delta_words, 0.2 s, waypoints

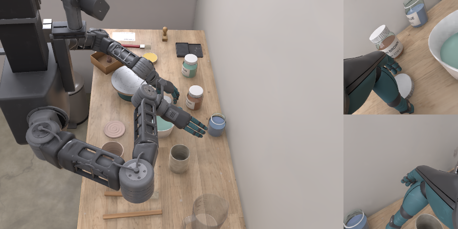R 157 1035 833, 60 75 28, 63 -23 -74, 96, tips 15 -12 123, 21 106 124, 4 106 125, -13 107 122. L 54 1229 1110, 0 100 1, -100 0 -8, 84, tips 15 3 124, 21 -96 126, 4 -96 125, -13 -97 121. Base. Camera 1249, 5 77 64, 100 -7 0

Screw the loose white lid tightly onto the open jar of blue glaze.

L down 4t500500500i500500500m500500500r500501500 B500500500
